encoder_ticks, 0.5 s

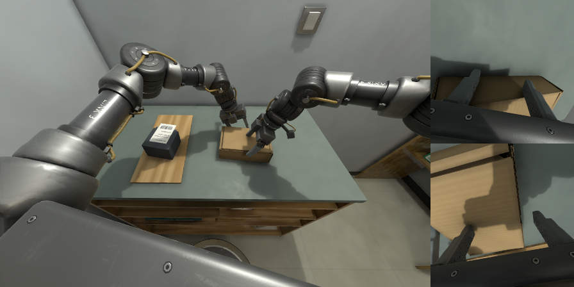R joints 101 17 -104 94 -56 16 74, 536 -23 83, -4 39 -92, -99 -13 -1, 97. L joints 100 8 -120 66 -42 27 -13, 655 30 44, 5 -42 -91, 12 -90 42, 70. Torso joints 719. Base. Head 14 49. Camera 126 19 532, 63 16 -76, 25 -97 0
3194,2242,865,3118,1411,2232,2894,97,3181,2144,688,2803,1575,2360,1904,70,719,0,0,2048,2210,2608

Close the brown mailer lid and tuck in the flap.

3183,2240,861,3111,1412,2232,2888,96,3180,2143,688,2800,1575,2362,1903,70,719,0,0,2048,2208,2608
